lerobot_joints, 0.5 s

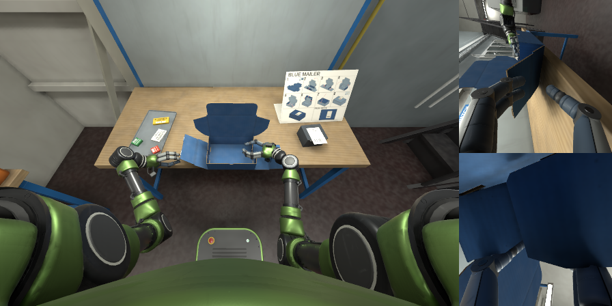R joints 10 -4 100 68 -47 -163, 555 -87 880, 26 95 -19, -96 28 9, 30, tips 0 -24 145, 12 23 146, -12 24 147. L joints 35 8 96 38 -110 -100, 493 274 863, 26 -94 -24, 0 25 -97, 33, tips 0 26 145, 12 -24 146, -12 -24 146. Torso joints 564. Base. Head 0 58. Camera 99 2 1556, 53 0 -85, 0 -100 0
{"right_j1.pos": 9.6, "right_j2.pos": -4.2, "right_j3.pos": 100.3, "right_j4.pos": 67.5, "right_j5.pos": -46.9, "right_j6.pos": -162.9, "right_grip.pos": 24, "right_thumb_x.pos": 0.0, "right_thumb_y.pos": -23.9, "right_thumb_z.pos": 144.9, "right_index_x.pos": 11.5, "right_index_y.pos": 23.4, "right_index_z.pos": 146.3, "right_middle_x.pos": -11.5, "right_middle_y.pos": 23.7, "right_middle_z.pos": 146.6, "left_j1.pos": 34.5, "left_j2.pos": 7.9, "left_j3.pos": 95.8, "left_j4.pos": 37.5, "left_j5.pos": -109.7, "left_j6.pos": -99.8, "left_grip.pos": 26, "left_thumb_x.pos": 0.0, "left_thumb_y.pos": 25.6, "left_thumb_z.pos": 145.1, "left_index_x.pos": 11.5, "left_index_y.pos": -24.5, "left_index_z.pos": 146.4, "left_middle_x.pos": -11.5, "left_middle_y.pos": -24.5, "left_middle_z.pos": 146.4, "t1.pos": 564.5, "forward.pos": 0.0, "left.pos": 0.0, "turn_left.pos": 0.0, "pan.pos": 0.1, "tilt.pos": 57.9}

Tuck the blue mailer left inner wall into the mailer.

{"right_j1.pos": 9.7, "right_j2.pos": -4.3, "right_j3.pos": 98.5, "right_j4.pos": 70.3, "right_j5.pos": -46.2, "right_j6.pos": -165.2, "right_grip.pos": 25, "right_thumb_x.pos": 0.0, "right_thumb_y.pos": -24.1, "right_thumb_z.pos": 145.2, "right_index_x.pos": 11.5, "right_index_y.pos": 23.4, "right_index_z.pos": 146.4, "right_middle_x.pos": -11.5, "right_middle_y.pos": 23.7, "right_middle_z.pos": 146.6, "left_j1.pos": 21.4, "left_j2.pos": 14.7, "left_j3.pos": 91.0, "left_j4.pos": 37.8, "left_j5.pos": -109.6, "left_j6.pos": -90.7, "left_grip.pos": 26, "left_thumb_x.pos": 0.0, "left_thumb_y.pos": 25.6, "left_thumb_z.pos": 145.0, "left_index_x.pos": 11.5, "left_index_y.pos": -24.7, "left_index_z.pos": 146.3, "left_middle_x.pos": -11.5, "left_middle_y.pos": -24.7, "left_middle_z.pos": 146.3, "t1.pos": 563.8, "forward.pos": 0.1, "left.pos": 0.0, "turn_left.pos": 0.0, "pan.pos": 0.1, "tilt.pos": 58.0}
